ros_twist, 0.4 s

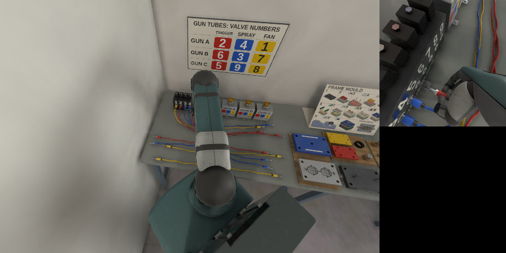R 586 -328 43, 70 16 -69, -57 -45 -68, 1, tips 18 37 106, 18 61 108, 6 45 63. Base. Head -37 55. Camera -2 130 953, 46 -34 -82, -60 -80 0

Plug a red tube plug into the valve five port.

twist: {linear: {x: 0.003, y: -0.005, z: 0.002}, angular: {x: -0.05, y: -0.04, z: 0.04}}
gripper: {position: 0.000}
thumb: {thumb_x: 0.000, thumb_y: -0.005, thumb_z: 0.003}
index: {index_x: 0.000, index_y: 0.005, index_z: 0.003}
middle: {middle_x: 0.000, middle_y: 0.000, middle_z: 0.000}
cmd_vel: {linear: {x: 0.000, y: 0.000}, angular: {z: 0.000}}
head: {pan: 0.00, tilt: 0.00}
